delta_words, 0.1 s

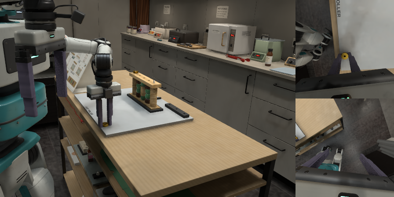R -231 219 607, 0 100 0, -18 0 -98, 128. L -165 464 1027, 0 100 0, 84 0 54, 29. Base. Camera 493, 1 32 95, 100 -3 0

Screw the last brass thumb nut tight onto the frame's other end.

R right 0 L right 1 up 6 away 1 close 29 B500500500
